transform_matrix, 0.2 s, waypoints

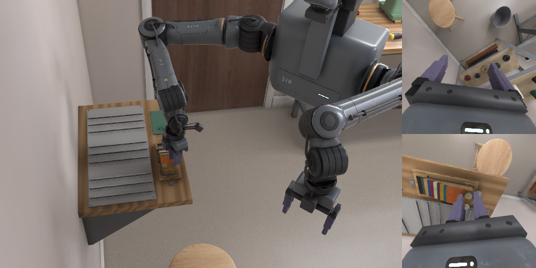R 386 -317 87, 0 0 -100, 40 92 0, 23. L 584 220 412, 0 0 -100, 0 100 0, 94. Base. Camera 1282 328 1331, -60 -37 -71, -56 83 5
right matrix: -0.915 0.402 -0.001 0.386 0.402 0.915 0.000 -0.317 0.001 -0.001 -1.000 0.087; gripper: 0.023
left matrix: -1.000 0.000 -0.001 0.584 0.000 1.000 0.000 0.220 0.001 0.000 -1.000 0.412; gripper: 0.094
base: 0.000 0.000 0.000

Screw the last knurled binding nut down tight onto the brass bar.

right matrix: -0.915 0.402 -0.001 0.375 0.402 0.915 0.000 -0.309 0.001 -0.001 -1.000 0.115; gripper: 0.063
left matrix: -1.000 0.000 -0.001 0.584 0.000 1.000 0.000 0.219 0.001 0.000 -1.000 0.412
